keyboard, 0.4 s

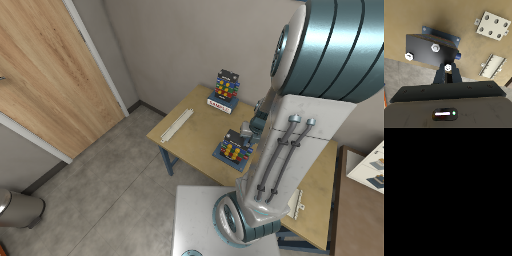R 256 591 348, 1 100 0, 98 -1 -21, 16. Base. Camera 809, 0 80 59, 100 0 0

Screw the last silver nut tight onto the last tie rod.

> q8 z15
